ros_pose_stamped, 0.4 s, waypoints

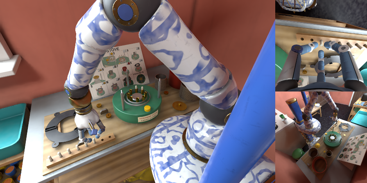R 338 338 858, 0 0 -100, 41 91 0, 20, tips 0 -18 146, 16 9 146, -16 9 147. Base. Camera -107 336 1366, 73 -36 -58, -46 -89 -3
pose: {position: {x: 0.3376, y: 0.3380, z: 0.8582}, orientation: {x: -0.210, y: -0.978, z: -0.002, w: 0.001}}
gripper: {position: 0.0204}
thumb: {thumb_x: 0.0000, thumb_y: -0.0182, thumb_z: 0.1464}
index: {index_x: 0.0160, index_y: 0.0089, index_z: 0.1464}
middle: {middle_x: -0.0157, middle_y: 0.0089, middle_z: 0.1466}
base: {forward: 0.0000, left: 0.0000, turn_left: 0.000}

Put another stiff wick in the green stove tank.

pose: {position: {x: 0.3397, y: 0.3384, z: 0.8356}, orientation: {x: -0.210, y: -0.978, z: -0.002, w: 0.001}}
gripper: {position: 0.0107}
thumb: {thumb_x: 0.0000, thumb_y: -0.0132, thumb_z: 0.1464}
index: {index_x: 0.0120, index_y: 0.0069, index_z: 0.1464}
middle: {middle_x: -0.0117, middle_y: 0.0069, middle_z: 0.1466}
base: {forward: 0.0000, left: 0.0001, turn_left: 0.000}
